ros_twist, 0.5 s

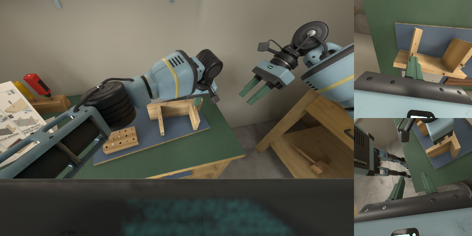R 450 -246 274, -24 56 -79, 97 11 -22, 45. L 535 -88 166, 19 5 -98, -19 98 2, 0. Base. Head 0 50. Camera 97 0 583, 64 0 -77, 0 -100 0

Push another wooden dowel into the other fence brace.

right_twist: {linear: {x: 0.000, y: 0.000, z: 0.000}, angular: {x: 0.00, y: 0.00, z: 0.00}}
right_gripper: {position: 0.045}
left_twist: {linear: {x: 0.005, y: 0.002, z: -0.031}, angular: {x: 0.00, y: 0.00, z: 0.00}}
left_gripper: {position: 0.000}
cmd_vel: {linear: {x: 0.000, y: 0.000}, angular: {z: 0.000}}
head: {pan: 0.00, tilt: 0.00}
